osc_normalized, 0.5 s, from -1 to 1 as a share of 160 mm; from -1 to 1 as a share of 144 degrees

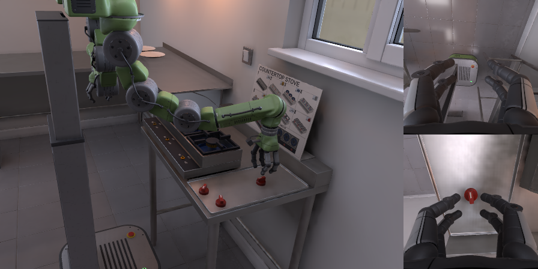R 554 -400 78, 0 1 -100, 4 100 1, 36, tips 19 -26 147, 18 26 147, -18 26 147, -18 -26 147. L 91 453 121, 0 0 -100, 100 6 0, 60, tips 18 38 147, 18 -38 146, -18 -38 146, -18 38 146. Base. Camera -160 -1266 728, 41 81 -43, 90 -43 5

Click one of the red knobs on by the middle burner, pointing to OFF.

[0.001, 0.005, -0.053, 0.000, 0.000, 0.000, 0.42, 0.000, 0.000, 0.000, 0.000, 0.000, 0.000, 0.000, 0.000, 0.000, 0.000, 0.000, 0.000, 0.000, 0.000, 0.000, 0.000, 0.000, 0.000, 0.05, 0.000, 0.000, 0.000, 0.000, 0.000, 0.000, 0.000, 0.000, 0.000, 0.000, 0.000, 0.000, 0.000, 0.000, 0.000]
